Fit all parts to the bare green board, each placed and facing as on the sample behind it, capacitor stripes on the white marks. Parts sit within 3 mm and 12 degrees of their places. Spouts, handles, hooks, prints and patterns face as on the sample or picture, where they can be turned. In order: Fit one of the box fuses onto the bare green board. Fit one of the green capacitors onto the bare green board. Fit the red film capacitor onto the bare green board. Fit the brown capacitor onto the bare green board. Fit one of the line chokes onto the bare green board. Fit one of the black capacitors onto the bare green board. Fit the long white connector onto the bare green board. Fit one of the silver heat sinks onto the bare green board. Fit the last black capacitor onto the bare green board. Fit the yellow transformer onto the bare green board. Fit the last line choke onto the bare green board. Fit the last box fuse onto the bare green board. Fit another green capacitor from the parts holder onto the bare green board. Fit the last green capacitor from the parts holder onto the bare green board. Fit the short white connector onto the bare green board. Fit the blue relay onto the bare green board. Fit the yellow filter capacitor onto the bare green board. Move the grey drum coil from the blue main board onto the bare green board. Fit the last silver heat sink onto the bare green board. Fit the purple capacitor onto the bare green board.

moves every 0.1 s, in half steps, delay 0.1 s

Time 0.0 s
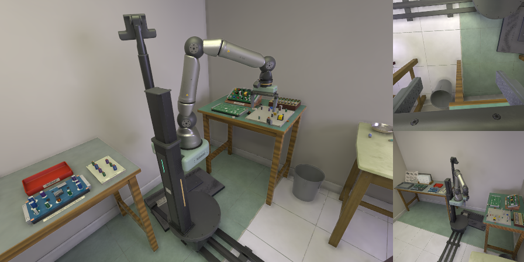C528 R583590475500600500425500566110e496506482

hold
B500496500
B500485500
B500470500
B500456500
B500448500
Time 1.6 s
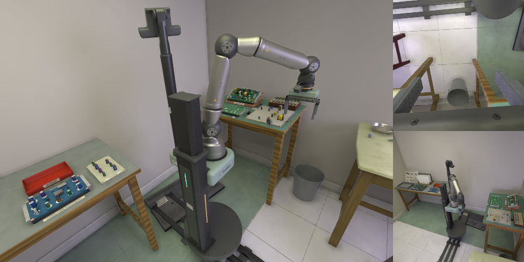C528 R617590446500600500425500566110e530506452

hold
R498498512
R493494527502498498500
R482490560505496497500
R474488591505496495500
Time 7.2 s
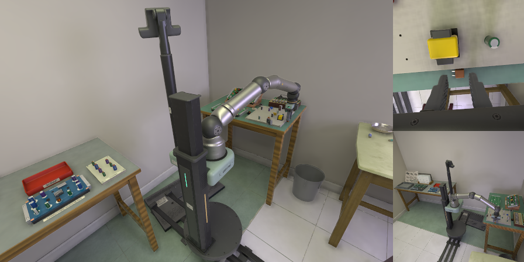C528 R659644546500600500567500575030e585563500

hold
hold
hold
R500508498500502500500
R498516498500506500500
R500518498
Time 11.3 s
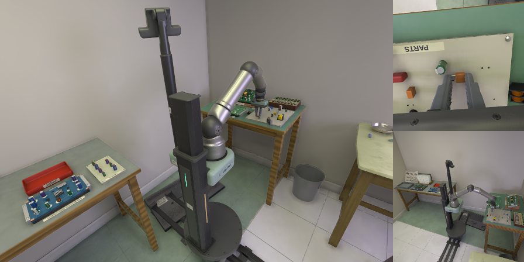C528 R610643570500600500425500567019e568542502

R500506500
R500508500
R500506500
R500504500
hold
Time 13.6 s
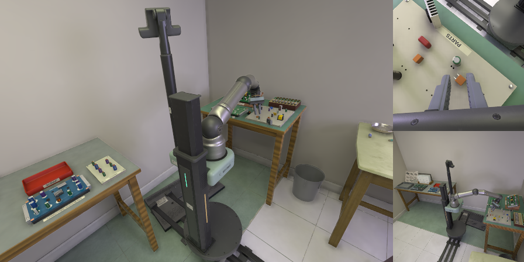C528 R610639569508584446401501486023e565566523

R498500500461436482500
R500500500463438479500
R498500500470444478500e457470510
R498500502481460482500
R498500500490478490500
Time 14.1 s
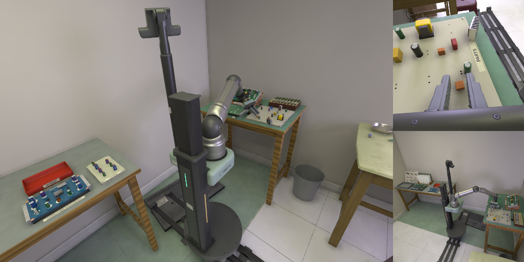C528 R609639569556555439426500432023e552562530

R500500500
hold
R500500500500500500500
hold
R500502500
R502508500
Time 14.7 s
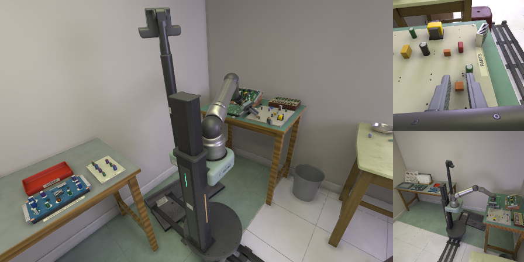C528 R609639569565550442434500425023e549560530

R502516498500502498500
R500518498
R500516500
R500508502
hold
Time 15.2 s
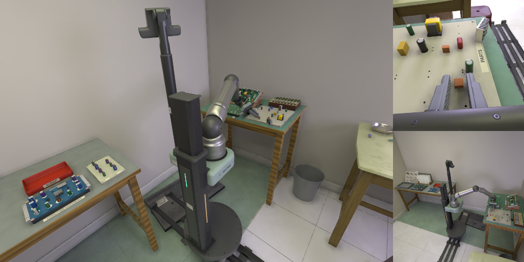C528 R609642569565549442433500426023e550563532

hold
R500500500500500500477
hold
hold
hold
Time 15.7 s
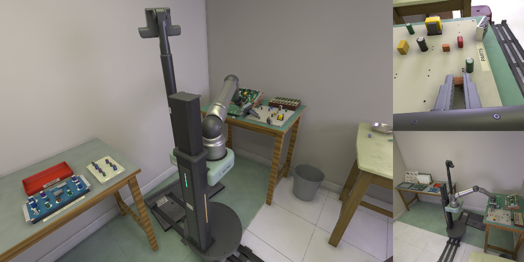C528 R609643569565549442433501426013e550563532

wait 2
R496488501502500502500
R490474508505500505500
R470470531513500515500
R444476554523500527500
R425486573532498537500
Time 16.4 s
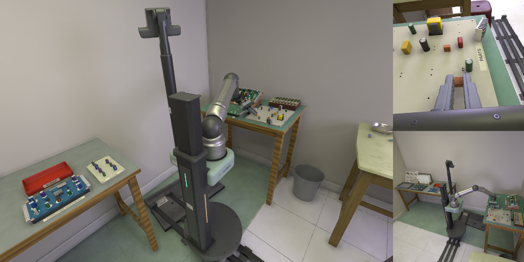C528 R606638573562556445433500426013e549559530

R416496583537500542500
R414500587540500545500e514492489
R412502587540500545500e518496489
R410500586540500545500e516500493
R409502588540500545500e519508496
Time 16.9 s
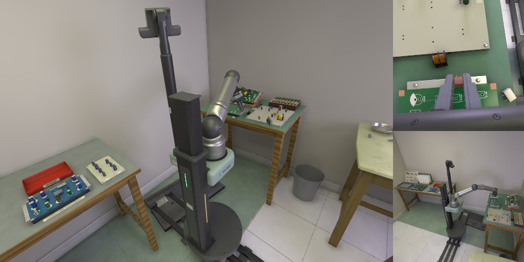C528 R583636595533590471433500425013e550556527

R411502589540500545500
R412504587540500547500
R409506588540500547500
R411504589540500545500
R414506583539500542500
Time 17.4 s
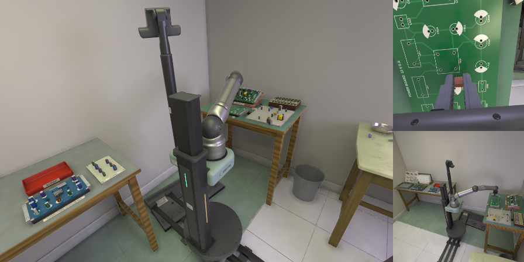C528 R558637620492599507434500425013e555560527

R424504575535500539500
R449502551525500527500
R472502529513500515500
R487502512505500507500
R497504504502500502500
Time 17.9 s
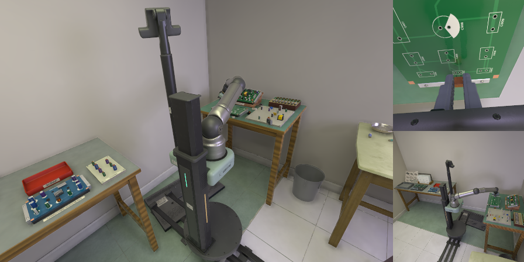C528 R541637636464588532434500425013e559569529

hold
hold
hold
hold
R500504500
R500508502
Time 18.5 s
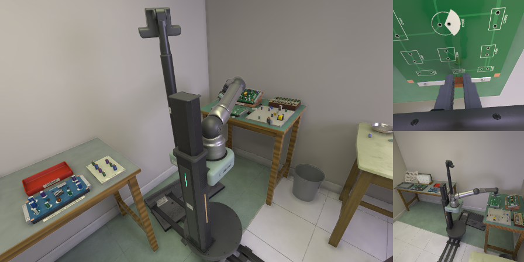C528 R540638637463587533434500425013e559569529

R500510502
R498510502
R498508500
R500508500
hold
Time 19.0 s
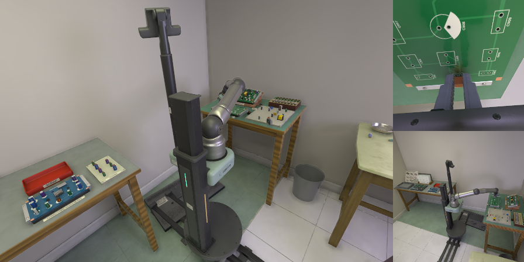C528 R540640637463587533434500425013e559570529

hold
hold
R500504500
R500506500
R500506500
hold
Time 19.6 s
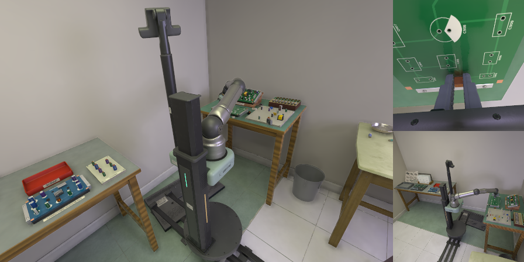C528 R540641637463587533434500425013e559571530

hold
R500502500500500500510
R500502500500500500507
hold
hold
hold
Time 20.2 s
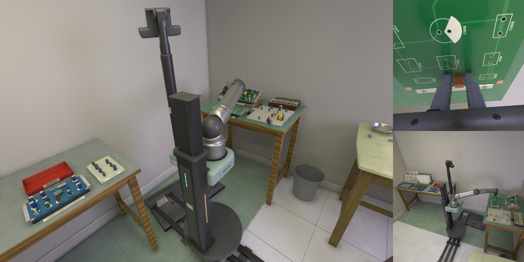C528 R540642637463587533434500425020e559571529

hold
R502484498
R511468496500504500500
R540458485500514500500
R571458473500526500500
R599470464500536500500
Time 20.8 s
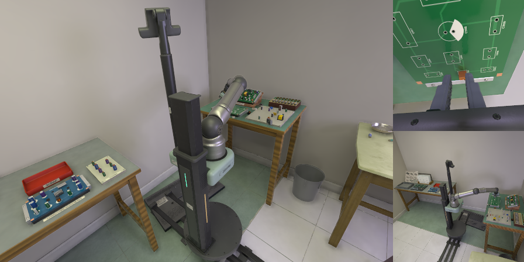C528 R546635635466587536428500430020e561567527

R614488459500540502503
R621498456500542502500e541472445
R621498454500544500500e534472450
R621500454500544500500e527474456
R621500456500544500500e522480461
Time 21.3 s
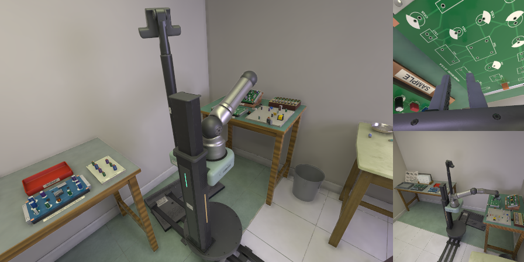C528 R578631623482587547407500464023e571556512

R621500456500544500500
R621500456498544500500
R621500456498542500500
R621500456500542500500
R621498454500544500500
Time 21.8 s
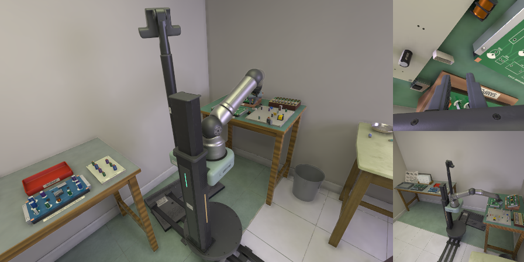C528 R612632610502587549400499506023e576552503

R621500456500544498500
R621500456500544498500
R621500456500544500500
R621500456500544500500
R619502456500544500500
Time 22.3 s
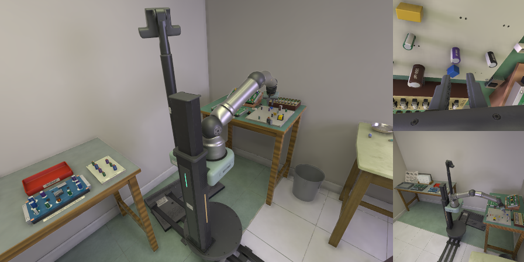C528 R646632598522587544412499547023e579556502

R614508459500542500500
R603514463500538498500
R572520475500526498500
R538520485500514498500
R516514493
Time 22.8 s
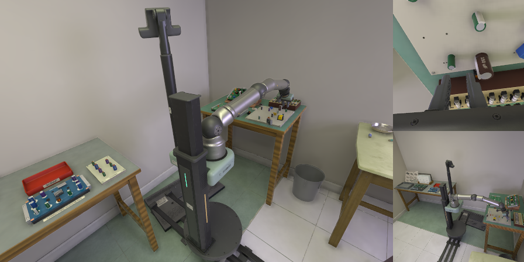C528 R672635588535587535431499573023e585574507

R504504499
hold
hold
R502512498
R502522498498502502500
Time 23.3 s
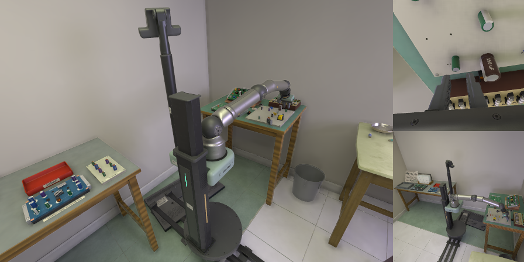C528 R673636588536586535432499574023e585576507

R502528498
R500526500500500500500
R500520500
R500516500
hold
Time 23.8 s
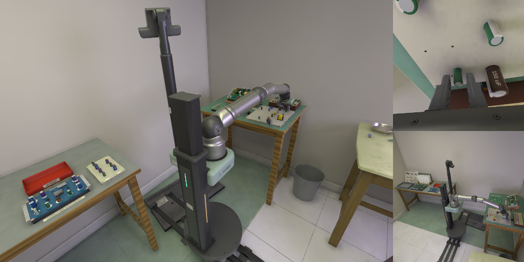C528 R674643588536587534433499574023e586580508

hold
R500500500500500500477
hold
hold
hold
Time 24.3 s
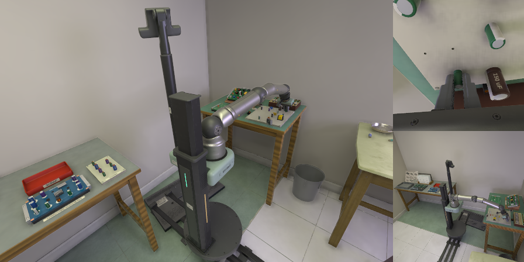C528 R674644587536587534433500574011e586580508

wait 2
R498498500
R498496500
R498494500
R498490500
R498488500
R498486500
hold
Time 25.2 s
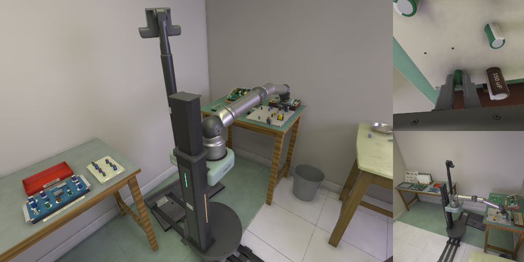C528 R674643587536587533433500574011e586580508

R498484500
hold
hold
hold
R500484500
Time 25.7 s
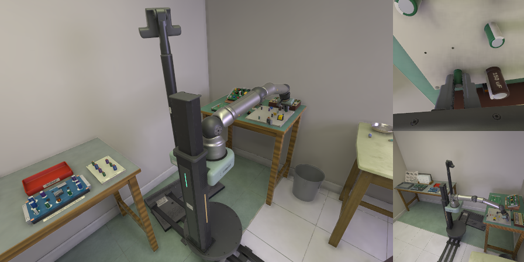C528 R674643587536587533433499574011e586580508

hold
hold
R500482500
hold
hold
hold
